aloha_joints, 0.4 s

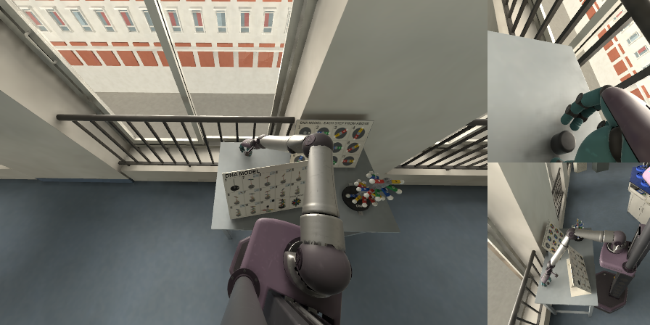R joints -9 90 38 59 -26 12 -39, 581 382 18, 0 0 -100, 40 92 0, 41, tips 15 19 125, 24 75 125, 7 75 125, -10 40 66, -22 39 59. Torso joints 833. Base. Camera 7 179 922, 47 18 -86, 36 -93 0
[-0.165, 1.579, 0.667, 1.037, -0.459, 0.215, -0.684, 0.43, 0.015, 0.019, 0.125, 0.024, 0.075, 0.125, 0.007, 0.075, 0.125, -0.010, 0.040, 0.066, -0.022, 0.039, 0.059, 0.833, 0.000, 0.000, 0.000]

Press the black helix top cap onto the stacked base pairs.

[-0.165, 1.579, 0.667, 1.037, -0.459, 0.214, -0.684, 0.26, 0.015, 0.028, 0.125, 0.024, 0.066, 0.125, 0.007, 0.066, 0.125, -0.010, 0.040, 0.066, -0.021, 0.039, 0.059, 0.833, 0.000, 0.000, 0.000]
